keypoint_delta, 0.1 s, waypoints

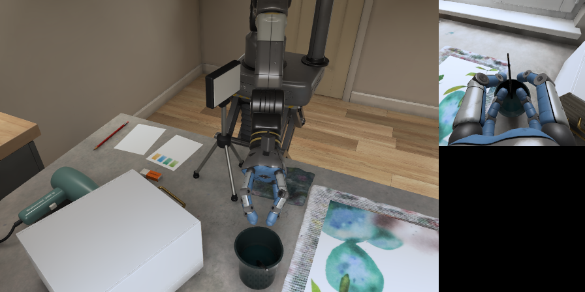R 71 460 409, -10 50 -86, -67 60 43, 27, tips 0 -21 123, 21 0 123, 0 20 123, -20 0 123. Camera 625, -1 59 80, 100 1 0

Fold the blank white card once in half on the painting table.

R500497500503498499497503503t500500500i500500500m500500500r501500499
